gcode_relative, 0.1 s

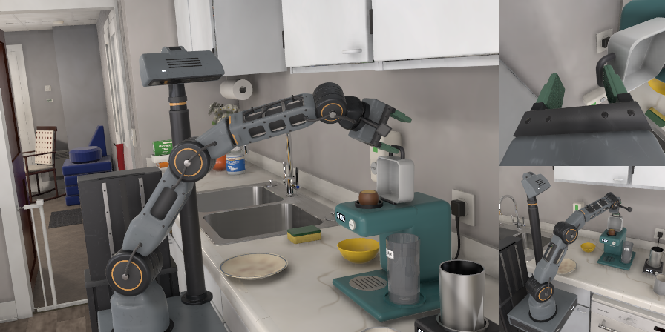R 272 613 375, 0 89 -46, 1 -46 -89, 66. Camera 1369 -76 550, -94 28 -18, 30 95 -7

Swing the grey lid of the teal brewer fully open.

G91 G1 X0.4 Y1.7 Z-0.8 A0.0 B0.0 C0.0 S66.0
